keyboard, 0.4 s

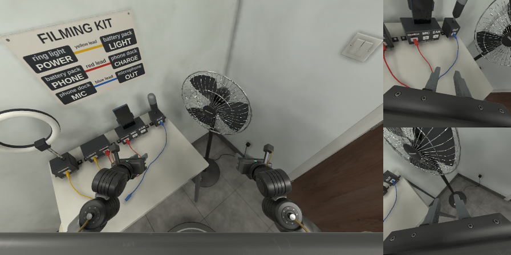R 218 601 307, -10 66 75, 99 15 1, 34. L -218 602 308, 11 66 74, 99 -15 -1, 34. Base. Head 0 52. Camera 740, 0 79 61, 100 0 0

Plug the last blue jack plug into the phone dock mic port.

B 0 0 1.4
